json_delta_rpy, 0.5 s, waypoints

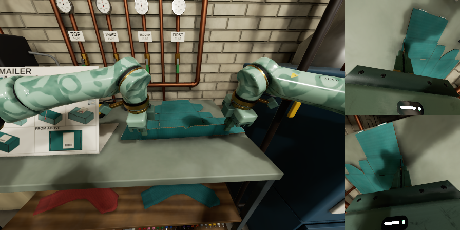R 667 -170 903, 31 6 -95, -93 -20 -32, 2. L 612 139 905, 31 5 -95, 94 13 31, 2. Base. Head 5 28. Camera 280 8 1155, 88 8 -47, 9 -100 0

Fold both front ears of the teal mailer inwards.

{"right": {"position": {"x": -45.9, "y": 14.3, "z": 10.5}, "rotation": {"roll": -10.6, "pitch": 0.9, "yaw": 28.1}, "grip": 0.00}, "left": {"position": {"x": -22.7, "y": -0.1, "z": 7.8}, "rotation": {"roll": 9.5, "pitch": 5.3, "yaw": -36.5}, "grip": 0.00}}
